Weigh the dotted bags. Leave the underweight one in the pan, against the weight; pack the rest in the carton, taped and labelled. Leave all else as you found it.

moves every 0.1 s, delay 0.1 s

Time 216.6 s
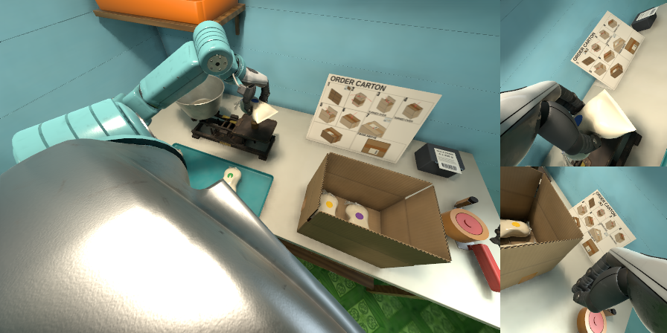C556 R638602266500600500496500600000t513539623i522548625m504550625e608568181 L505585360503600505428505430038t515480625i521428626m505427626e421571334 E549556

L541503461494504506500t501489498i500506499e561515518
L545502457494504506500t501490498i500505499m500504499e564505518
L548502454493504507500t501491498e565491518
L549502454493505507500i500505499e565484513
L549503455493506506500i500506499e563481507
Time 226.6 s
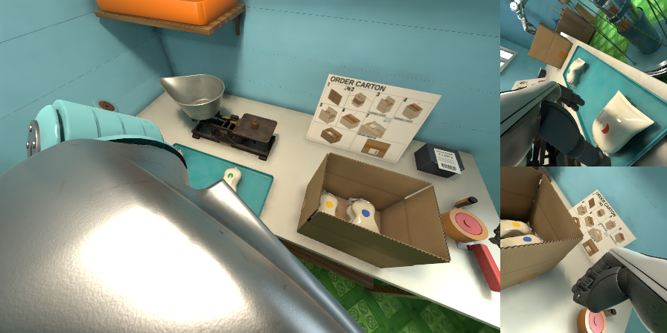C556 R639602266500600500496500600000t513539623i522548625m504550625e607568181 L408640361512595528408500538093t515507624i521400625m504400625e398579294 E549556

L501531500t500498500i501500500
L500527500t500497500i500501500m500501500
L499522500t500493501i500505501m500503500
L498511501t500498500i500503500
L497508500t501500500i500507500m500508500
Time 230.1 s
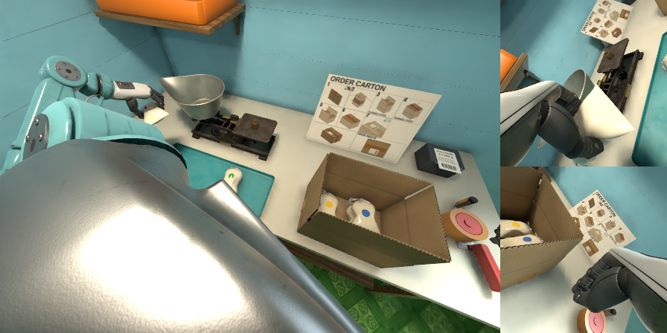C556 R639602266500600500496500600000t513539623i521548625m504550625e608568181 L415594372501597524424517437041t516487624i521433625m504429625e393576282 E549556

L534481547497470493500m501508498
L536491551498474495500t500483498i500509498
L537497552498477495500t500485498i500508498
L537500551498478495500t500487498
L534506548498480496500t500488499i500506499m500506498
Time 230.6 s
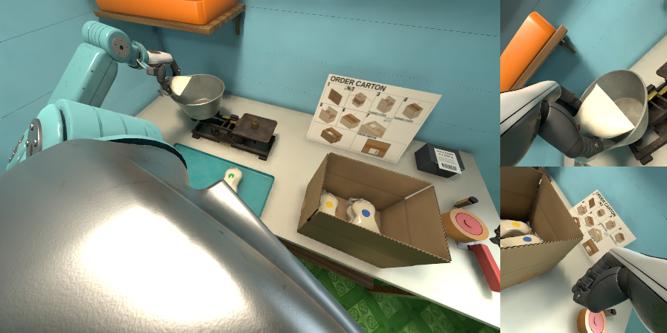C556 R638602266500600500496500600000t513539623i521548625m504550625e608568181 L432585397501598519470519406039t516486625i521434625m504431626e396570305 E549556

L526523537499484497500t500488499
L517541524500489499500t500488499e510492519
Ri501503500 L507551511t500488499i500506499e505501506
L501553503e502508498
L498548499t500489499
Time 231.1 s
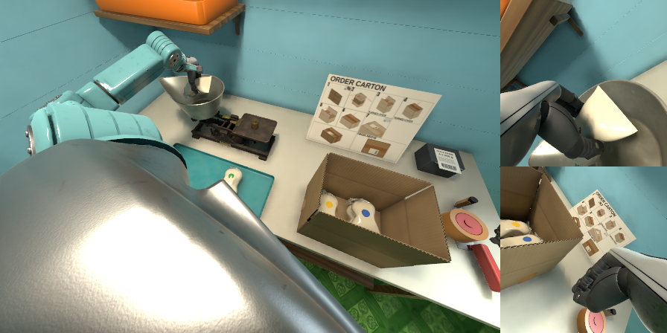C556 R638602266500600500496500600000t513539623i521548625m504550625e608568181 L445599414500598518495518402041t515488625i521433626m504431626e403564321 E549556

L498542499m500505499
L499535499499500499500i500506499
L500528499t500489499i500505499
L499516499t500493500i500498500m500499499
Lt500499500i500489500m500489499
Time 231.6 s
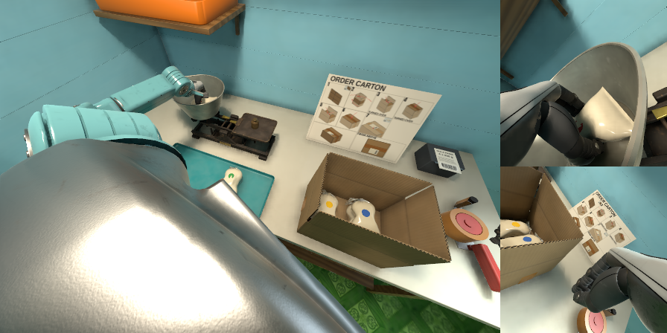C556 R638602266500600500496500600000t513539623i522548625m504550625e607568181 L445620414501598517495517402042t515488624i522432626m504430626e404569320 E549556

Lt500503500i499484499m500486499
Li499487499m500488499
Ri500503500 Lt499503500i499490499m500492500
Lt500501500i500496500m500498500
Li501500500
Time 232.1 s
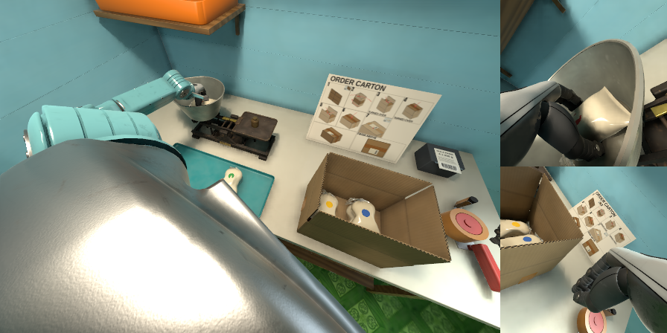C556 R638602266500600500496500600000t513539623i522548625m504550625e608568181 L444621414501599517495517402063t515491625i521414625m504414625e405569320 E549556

L500497500t500502500i501500500m500499500
L500487500
L500477500
L500474500
L501477500e497491502
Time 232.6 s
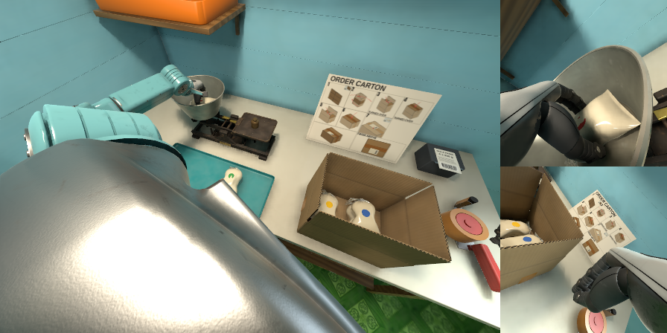C556 R638602266500600500496500600000t513539623i521548625m504550625e608568181 L444617414501599517495517402066t515493625i522413625m504413625e404568319 E549556

L500487500e498494501
L500496500e499498500
hold
hold
hold
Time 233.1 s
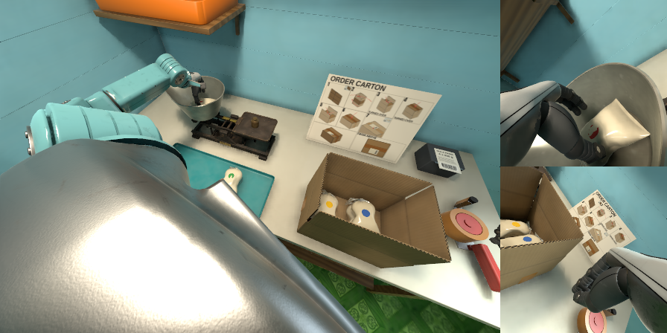C556 R638602266500600500496500600000t513539623i521548625m504550625e608568181 L444610414501599517495517402066t515494625i522413625m504413625e403566320 E549556

hold
hold
hold
hold
hold
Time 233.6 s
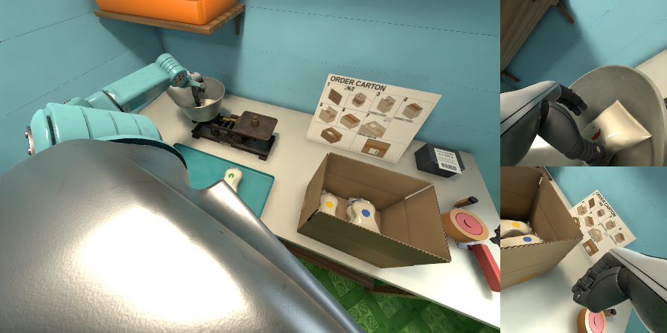C556 R638602266500600500496500600000t513539623i521548625m504550625e608568181 L444610414501599517495517402066t515494625i522413625m504413625e403566320 E549556

hold
hold
Le503509498
Le508521495
Le513528495
Le516530495
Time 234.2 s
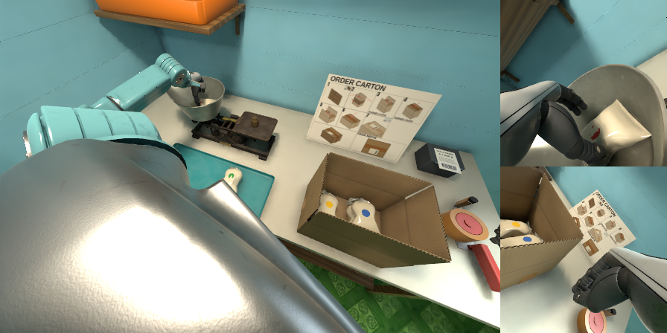C556 R638602266500600500496500600000t513539623i521548625m504550625e608568181 L444610414501599517495517402066t515494625i522413625m504413625e405570319 E549556

Le519530495
Ri501503500 Le522528496
Ri501503500 Le524527497
Le525525498
hold
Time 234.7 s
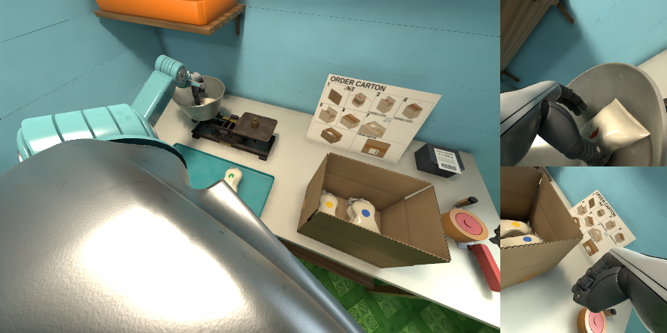C556 R638602266500600500496500600000t513539623i522548625m504550625e608568181 L444610414501599517495517402066t515494625i522413625m504413625e415585317 E549556

hold
hold
Ri500503500
hold
hold
hold
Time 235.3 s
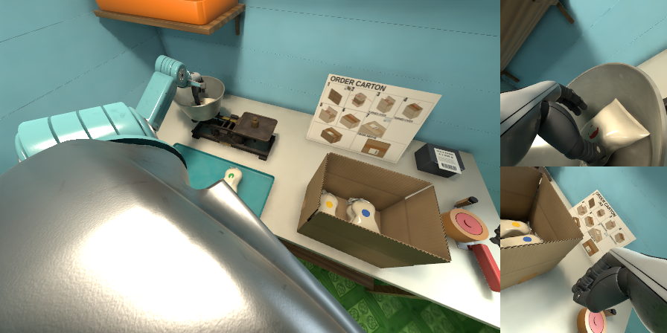C556 R638602266500600500496500600000t513539623i522548625m504550625e608568181 L444610414501599517495517402066t515494625i522413625m504413625e419589317 E549556

L500513500
L500527500
L500533500
L500530500
L500518500
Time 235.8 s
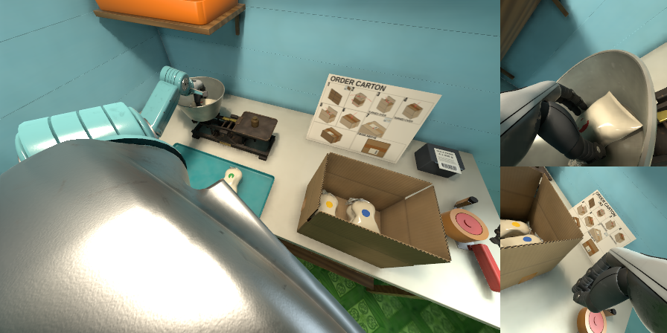C556 R638602266500600500496500600000t513539623i521548625m504550625e608568181 L444619414501599517495517402066t515494625i522413625m504413625e420592314 E549556

hold
hold
Lt500498500i499503500m500503500
Lt500493500i499509500m500508500
Lt500489500i500513500m500512500
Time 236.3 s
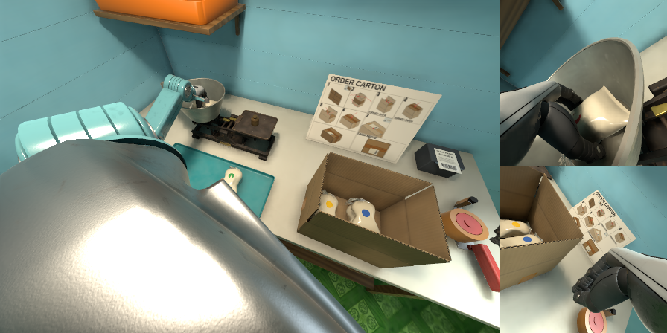C556 R638602266500600500496500600000t513539623i521548625m504550625e608568181 L444624414501599517495517402066t515494625i521413625m504413625e421593313 E549556

Lt500489500i500512500m500512500
Lt500490500i500505500m500506500
Lt500502500i500505500m500506500
Lt500499499i500503500m500503499
Lt501492499i500507499m500505498
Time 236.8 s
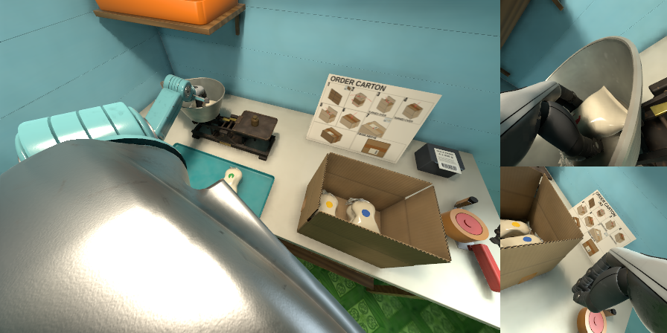C556 R638602266500600500496500600000t513539623i521548625m504550625e608568181 L444624414501599517495517402049t515487625i521424626m504423626e421593313 E549556

Lt501483498i500510498m500506498
Lt501482498i500511498m500507498
Lt501483497i500510498m500508498
Lt500484498i500510499m500508499
hold
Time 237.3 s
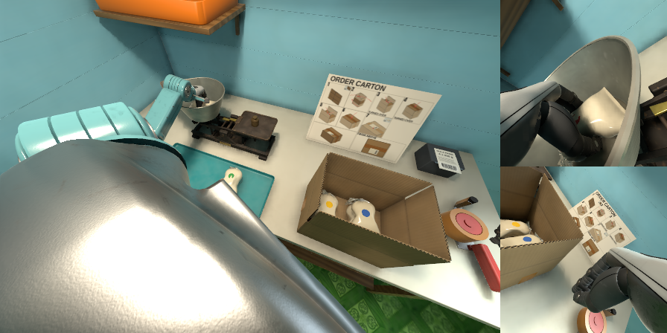C556 R638602266500600500496500600000t513539623i521548625m504550625e608568181 L444624414501599517495517402040t516483624i521430625m504426625e421593313 E549556

Lt500485498m500507499
Lt500484497i500510497m500508498
Lt500485497m500508498
L500495500t500487498i499509498
L500475500t500488498i499507499
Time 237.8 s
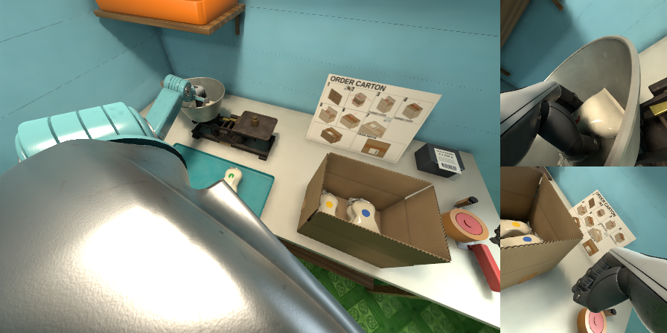C556 R638602266500600500496500600000t513539623i521548625m504550625e608568181 L444624414501599517495517402035t516481624i521433624m504429625e421593313 E549556

L500455500t500489498i500506499
L500445500m500506499
L500444500t500490499i500506499
L501444499t500490499i500505499
L506448495500502500500t500490499m500505498
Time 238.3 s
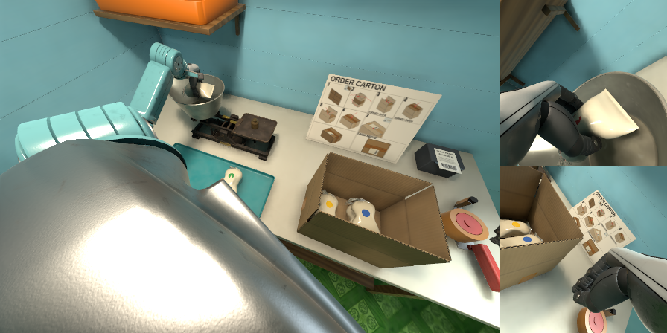C556 R638602266500600500496500600000t513539623i521548625m504550625e608568181 L444599414501599517495517402038t515483624i521432625m504429626e418586319 E549556

L521459483501510500500t500490499
L535472471501518500500i500505499
L545487463501522500500m500505499
L549497460501524499500
L551501458500525499500t501488499m500506499
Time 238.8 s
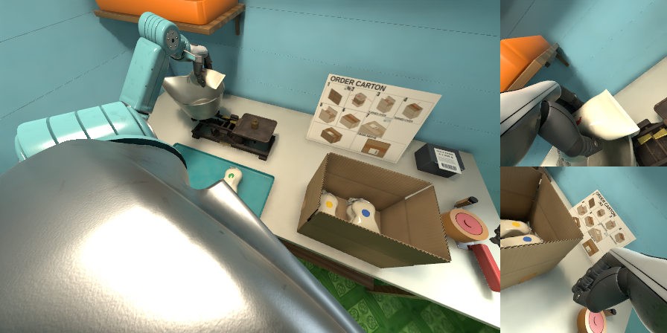C556 R638602266500600500496500600000t513539623i521548625m504550625e608568181 L461583400506598519469519407040t515485625i521432625m504429626e417583322 E549556

L552501457499524500500
L552502457498522501500
L551502456497518502500t500489498
L550502455495514503500m500505498
L550503454494510504500t500490498
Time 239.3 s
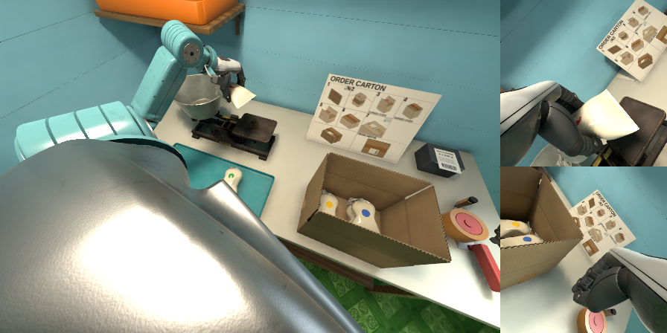C556 R638602266500600500496500600000t513539623i521548625m504550625e608568181 L488584377509599513436516425039t515484625i521432625m504429626e419585321 E549556

L549504453493507505500t500490499
L548504453492505506500t501488499e531486531
L548504454492504507500t501487498i500506498m500506498e547494529
L549503453492504507500t501486498i500507498e557495527
L550502452492505507500e559489525
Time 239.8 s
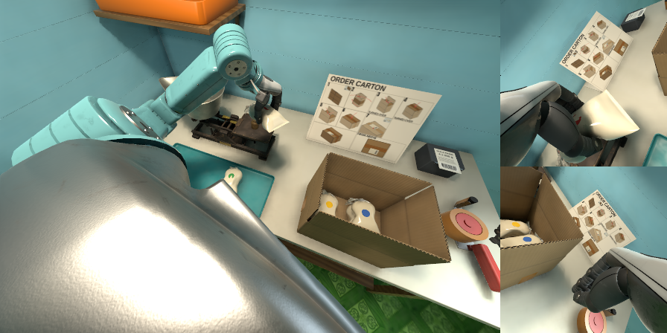C556 R639602266500600500496500600000t513539623i521548625m504550625e608568181 L514587351497600500427498432039t515484624i521432625m504429626e433579336 E549556

L549503453492505507500e560484521
L548503454492505507500e561482515
Ri500502500 L549503455493506507500i499506499e561478510
L551503457494508507500e560475504
L552504460494511507500e558471499
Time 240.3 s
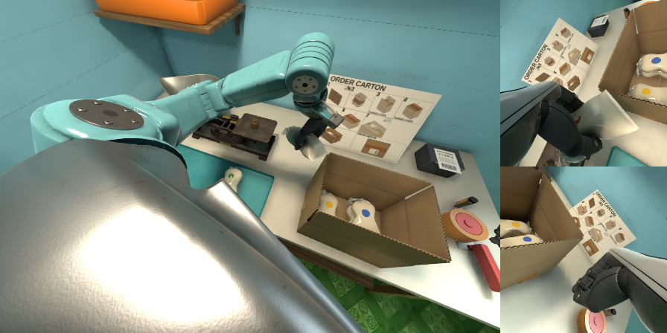C556 R638602266500600500496500600000t513539623i521548625m504550625e608568181 L537589328483598489423480439038t515484624i521432625m504429626e467570345 E549556

L554504463494515507500e556472493
L555504467495518507500t500488499i500506499e557481483
Ri501502500 L556504468496520506500e557489474
L554507468496521506500t500489499e553493468
L546520472496523505500i500505499e542499468
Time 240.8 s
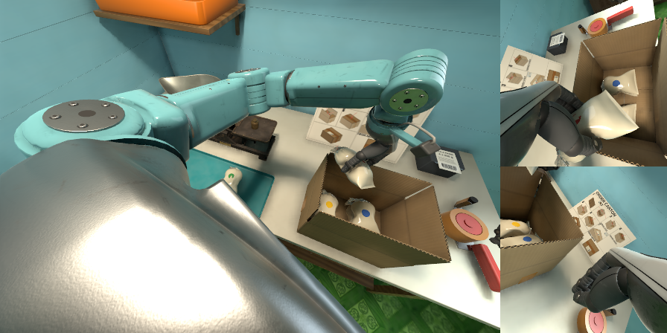C556 R638602266500600500496500600000t513539623i522548625m504550625e607568181 L568591306463592489413462469038t515484625i521432625m504429626e499558338 E549556

L534534478497525503500t500490499m501505499
Ri500503500 L516547489498524500500t500491499i500504499
L502555497499523498500t500492499
L494558501499522497500
L493557502499519497500
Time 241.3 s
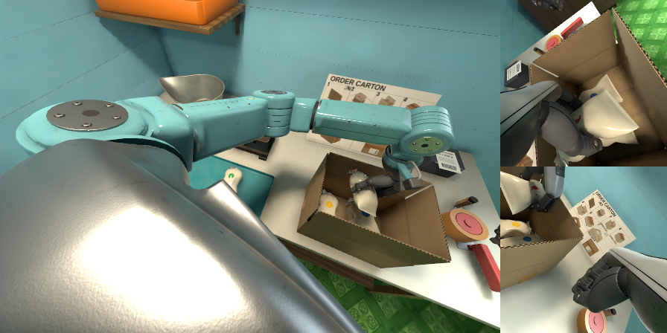C556 R638602266500600500496500600000t513539623i521548625m504550625e607568181 L578610300457590503410457505040t515484625i521431625m504429626e510563326 E549556

L495555501500513498500t500490499i500505499
L497551500500508499500i500506499
L498542500t501489499
L499532501i500505499
L500518500t500493499i500500499m500501499
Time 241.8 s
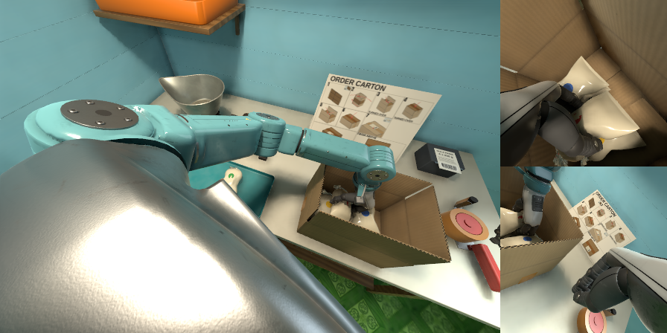C556 R638602266500600500496500600000t513539623i521548625m504550625e607568181 L576640301460591511412459525039t515485625i521432626m504429626e506576323 E549556

Lt500500499i500492500m500493499
Lt500504499i500487500m500489499
L500502499i500489500m500490499
L500502499t499501500i500491500m500492499
Lm500493499
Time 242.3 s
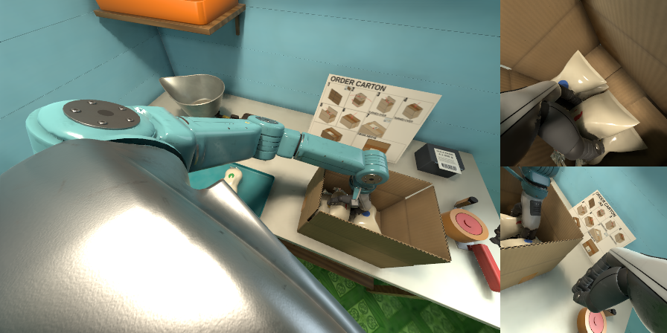C556 R639602266500600500496500600000t513539623i521548625m504550625e608568181 L576643301462592511412460525054t516489624i521420625m504421625e506578322 E549556

Li500496500m500494500
L500497499e503495501
L500483499t500499500
L501467499500500501500t500504500i500495499m500491500
L502452499499500499500t500510500i500492500m500486500
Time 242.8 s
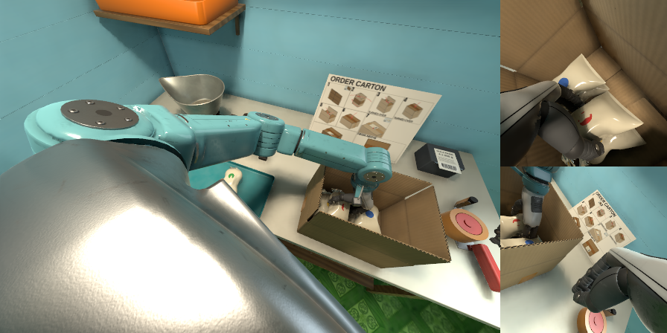C556 R638602266500600500496500600000t513539623i521548625m504550625e608568181 L576639301462592511412460525060t515489624i521414625m504415625e506576323 E549556

Ri501503500 L503443499499499497500t500516500i500488500m500482499
L504441498498497494500t500516500i500486500m500486500
L504441498498497492500t500512499m500493500e497478515
L503441499498497491500e496477515
L496445503497497491500i500499500
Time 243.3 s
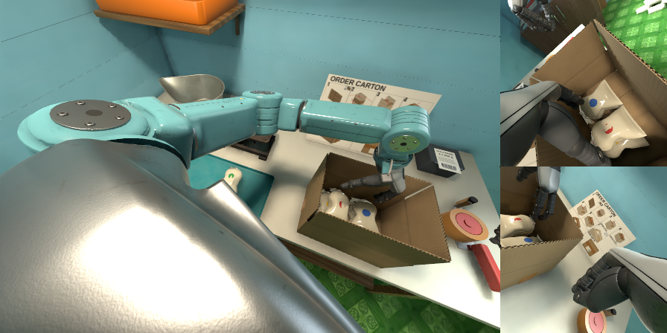C556 R638602266500600500496500600000t513539623i522548625m504550625e608568181 L578611300470595508408469523096t515508624i521397625m504395625e505566330 E549556

L477460514497498490500
L458476524497500490500
L447491530497501491500
L444500531498501492500
L443505531498501493500
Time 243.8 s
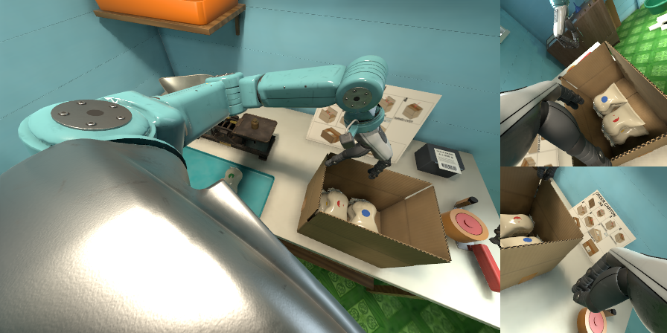C556 R638602266500600500496500600000t513539623i522548625m504550625e608568181 L564593308489599503403488522096t515510624i521396625m504395625e484563344 E549556

L450505527498502495500
Ri500503500 L471504515
L491502505500500500500
hold
hold
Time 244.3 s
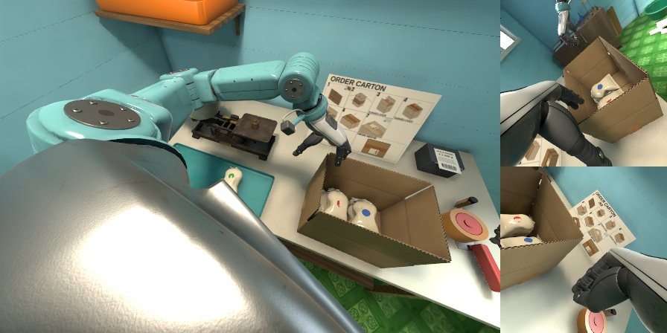C556 R638602266500600500496500600000t513539623i521548625m504550625e607568181 L545594319497600501403497524096t515510624i521396625m504395625e457563348 E549556

hold
hold
hold
L501501499500501499500
L500501498500503499500
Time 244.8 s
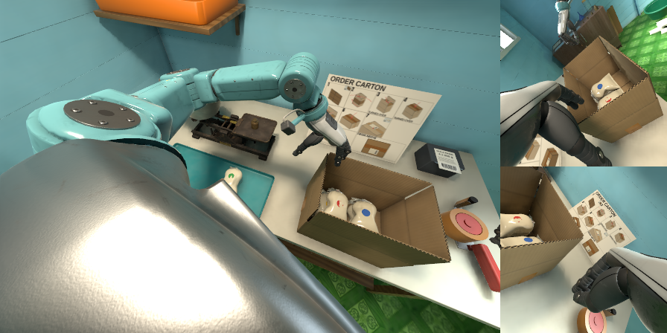C556 R638602266500600500496500600000t513539623i521548625m504550625e607568181 L545594319497600501403497524096t515510624i521396625m504395625e457563348 E549556

L500502497499504499500e500510496
L500503497499505498500e500517493
L500503496499506497500e499520492
L499504497499507496500e498523490
L497506498499507496500e496526487
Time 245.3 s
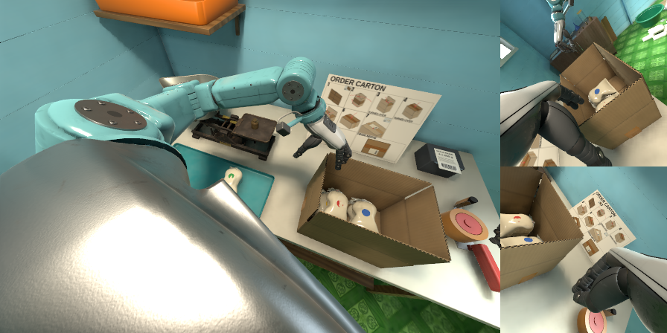C556 R638602266500600500496500600000t513539623i521548625m504550625e607568181 L545595317501600500405501532096t515510624i521396625m504395625e457569346 E549556

L495508500499507495500e494528483
L493509503499506495500e491530480
L489512506499505495500e488531477
L485516509500504495500e485531474
L481519511500503496500e482529471
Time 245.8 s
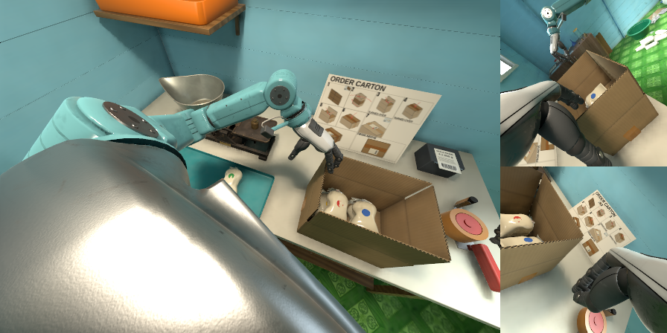C556 R639602266500600500496500600000t513539623i521548625m504550625e607568181 L542600318510599497410510543096t515510624i521396625m504395625e452585336 E549556

L475522514500501497500e480527468
L469526515e476524465
L462534516501499501500m500508502e474521463
L457541517502498505500e473517463
Rt501502499 L452545515502497509500m499521507e474513464
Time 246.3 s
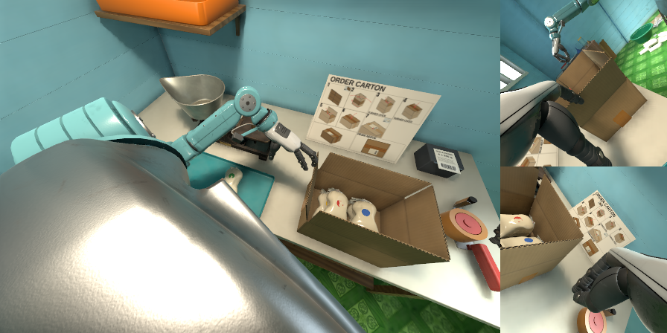C556 R639602266500600500496500600000t513539623i521548625m504550625e608568182 L526610327523597496413522544096t515511624i521396625m505376618e440599318 E549556

L451546511503497512500m499524508e476508466
L452532508504497510500m499509503e477503470
L448525506504498508500m500500501e477499472
L449521504503498507500m500496499e478497473
L454518502502498507500e480495476
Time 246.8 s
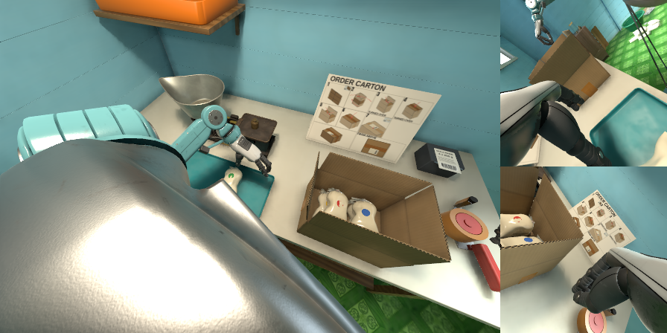C556 R638602266500600500496500600000t513539623i521548625m504550625e608568182 L500628332512599500409511541096t515510624i521396625m504399626e425603298 E549556

L461514500502498506500e484494480
L468510499501499505500e487495484
Ri501503500 L475507499501499504500e491496489
Ri501503500 L485504500501500503500e495498493
Rt501502500 L494502500e498499498
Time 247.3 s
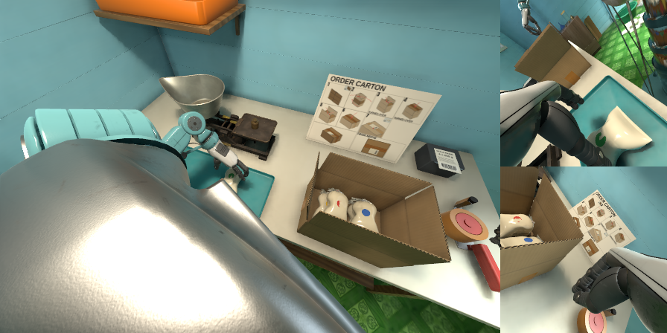C556 R638602266500600500496500600000t513539623i522548625m504550625e608568181 L479635332502600503408501538096t515510624i521396625m504396625e417600287 E549556

L499500500500500501500
Ri500503500 L500500500
hold
hold
L500512500
L500529500t500497501i500502501m500502500
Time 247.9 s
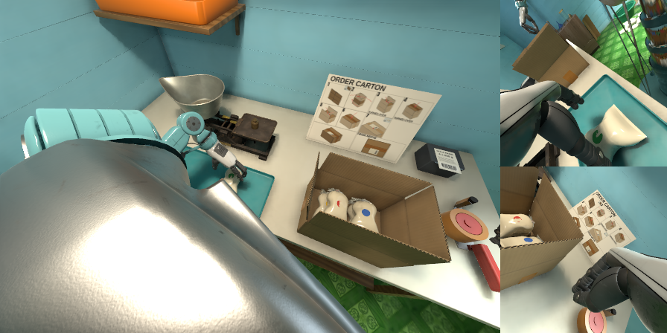C556 R638602266500600500496500600000t513539623i521548625m504550625e608568181 L478635332501600503408500538096t515510624i521396625m504396625e416600287 E549556

L500537500t500496501i500503501m500501500
L500535500t500492502i500505502m500503501
Rt501503499 L500530499t500498500i500501500m500503500
L500525500t500498501m500502500
L500516500t500503499i500497499
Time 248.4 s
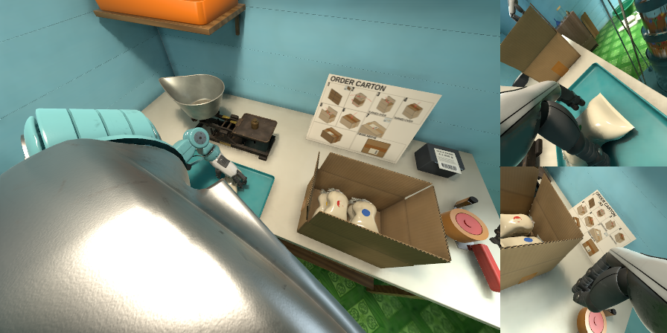C556 R638602266500600500496500600000t513539623i521548625m504550625e608568181 L478652332501600503408500538090t515504625i521400626m504399625e418602284 E549556

L500507500i500500499
Li500501500
Rm500499499 Lt500499500m500501500
Lt500493500i500506500m500507500
Lt500488500i500512500m500512500
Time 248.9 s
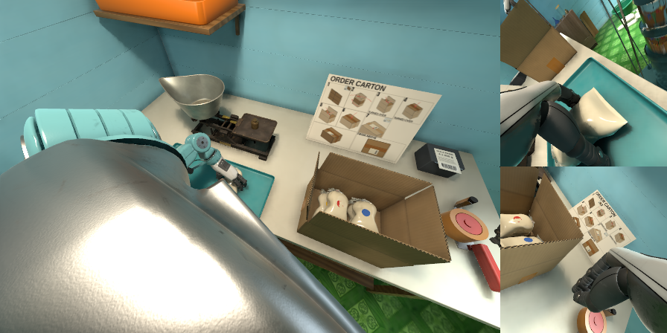C556 R638602266500600500496500600000t513540623i521548625m504550625e608568181 L478657332501600503408500538092t515507624i521400625m504400625e419602283 E549556

Lt500489500i500511500m500512500
Lt500489500i500511500m500512500
Lt500488500i500512500m500512500
Lt500488500i500512500m500512500
Lt500490500i500512500m500511500
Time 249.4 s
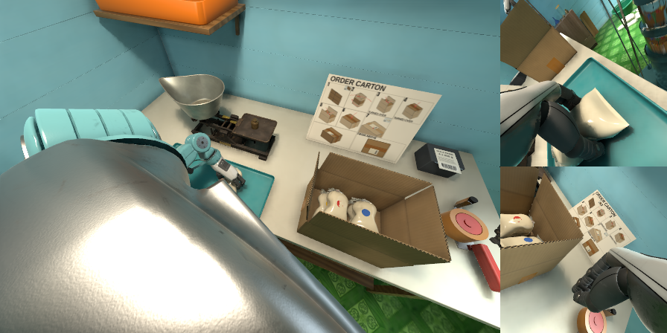C556 R638602266500600500496500600000t513540623i521548625m504549625e607568181 L478657332501600503408500538055t515488625i521418626m504419625e419602283 E549556

L500500500t500490500i500505500m500505500
Lt500503500i500506500m500506500
Lt500498499i500504499m500503499
Lt501491499i500508499m500505499
Lt501482498i500511498m500506498
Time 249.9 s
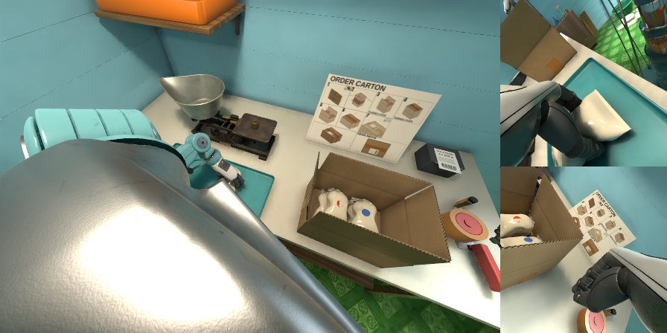C556 R638602266500600500496500600000t513540623i521548625m504549625e607568181 L478657332501600503408500538050t515489625i521424626m504425626e419602283 E549556

Lt501482498i500511498m500507498
Lt501483497i500511498m500508498
Li500510498
Lt501486497i500510498m500507498
Lm500507499
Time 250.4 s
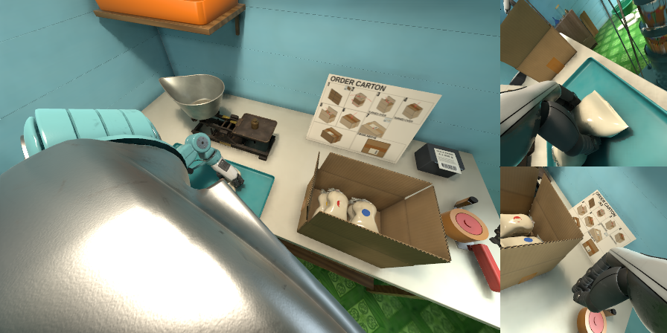C556 R638602266500600500496500600000t513540623i521548625m504549625e608568181 L478657332501600503408500538036t515480624i521430625m504428625e419602283 E549556

L500498500
L500485500t500489498e499500499
L500466500i500507499e496497502
L499454503500497500500t500491499
L498449508500492499500i500506499
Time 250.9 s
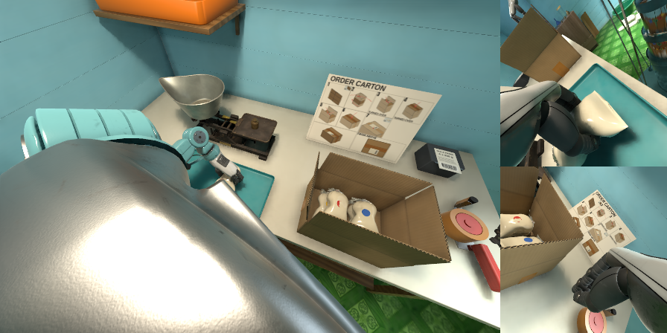C556 R638602266500600500496500600000t513540623i521548625m504549625e607568181 L478647332501600504407500538035t515479624i521431625m504429625e419602283 E549556

L495450518500484498500t500492499
L491452527501475497500i500506499m500505499
L489453533501469497500t500492499i500505499e504502505
L489453535501467497500e507503510
L489454536501466497500t500492499e507502516
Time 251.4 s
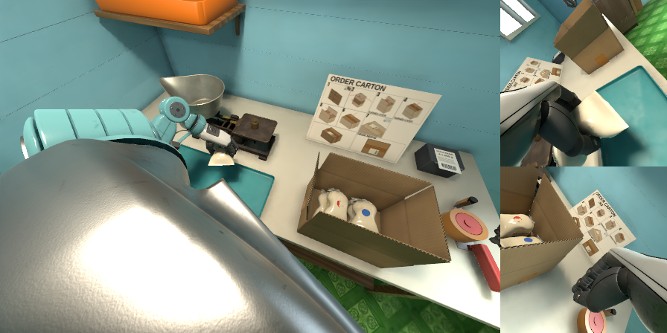C556 R639602266500600500496500600000t513540623i521548625m504549625e608568181 L474621345504600506400504497037t515481624i521430625m505429626e417600287 E549556

L489454536502466497500
L489453536502467497500
L489453536502467496500
L487458539501467496500
Rt501502500 L484463543501467497500
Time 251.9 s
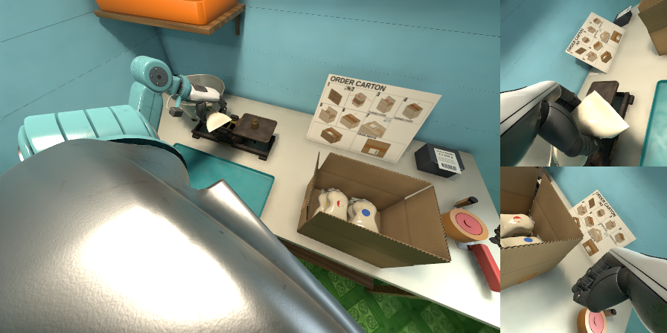C556 R638602266500600500496500600000t513540623i521548625m504549625e608568181 L467595365505599511422511439038t515482624i521430625m505429626e420599300 E549556

L480473547502469497500t501490499
L477484550502472497500
Rt501502499 L474492553501475498500
L473496554501477499500
L473500553502477499500
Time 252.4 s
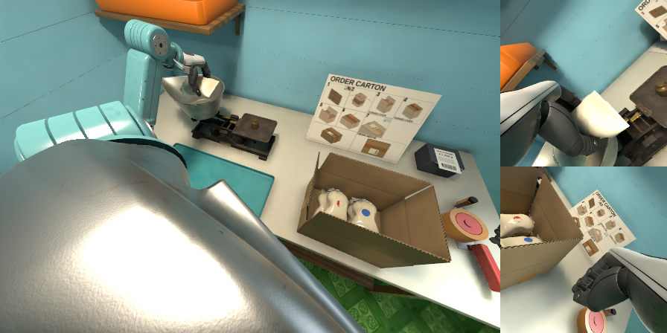C556 R638602266500600500496500600000t513539623i521548625m504549625e608568181 L455585392503599515465515408038t515482624i521430625m505429626e421591316 E549556

L474505551502478498500
L480520540502483499500
L487537525501489500500
L494549512501495500500
L498552504501498501500
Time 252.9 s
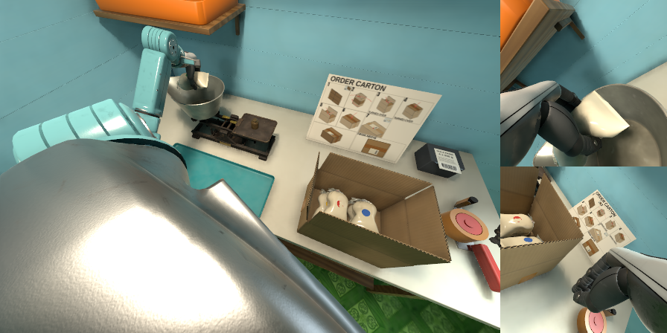C556 R638602266500600500496500600000t513539623i521548625m504549625e608568181 L444595413502599517495517402038t515482624i521430625m505429626e424588323 E549556

L500549499
L501541499
Ri500502500 L501534499t500490499
L500531499
Rt501503500 L500521499t500493499i500502500m500502499
